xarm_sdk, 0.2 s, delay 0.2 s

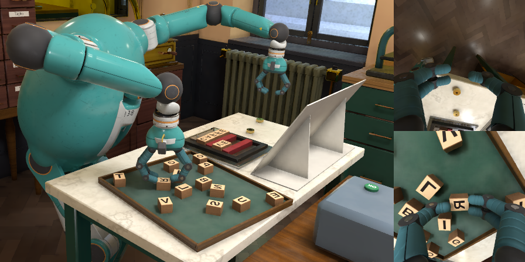R 390 -388 26, 1 0 -100, -96 -28 -1, 28, tips 0 -23 130, 12 22 131, -12 22 131. L 557 366 80, 0 0 -100, 99 -13 -1, 28, tips 0 23 130, 12 -22 131, -12 -22 131. Base. Camera 705 -1323 523, -23 91 -34, 96 27 6
right.set_servo_cartesian([390.2, -387.6, 26.2, -179.7, -0.1, -73.9])
right.set_gripper_position(192)
right.move_thumb(0.0, -23.2, 130.2)
right.move_index(11.5, 22.2, 131.1)
right.move_middle(-11.5, 22.4, 131.3)
left.set_servo_cartesian([556.8, 366.3, 80.2, -179.7, -0.1, 82.5])
left.set_gripper_position(191)
left.move_thumb(0.0, 23.3, 129.9)
left.move_index(11.5, -22.2, 130.9)
left.move_middle(-11.5, -22.2, 130.9)
base.move(0.0, 0.0, 0.0)

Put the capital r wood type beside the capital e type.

right.set_servo_cartesian([390.1, -387.6, 30.5, -179.7, -0.1, -73.9])
right.set_gripper_position(87)
right.move_thumb(0.0, -20.7, 127.5)
right.move_index(11.5, 18.8, 129.7)
right.move_middle(-11.5, 18.8, 130.0)
left.set_servo_cartesian([556.9, 366.0, 80.3, -179.7, -0.1, 82.5])
left.set_gripper_position(190)
left.move_thumb(0.0, 23.9, 129.9)
left.move_index(11.5, -22.3, 130.9)
left.move_middle(-11.5, -22.3, 130.8)
base.move(0.0, 0.1, 0.0)
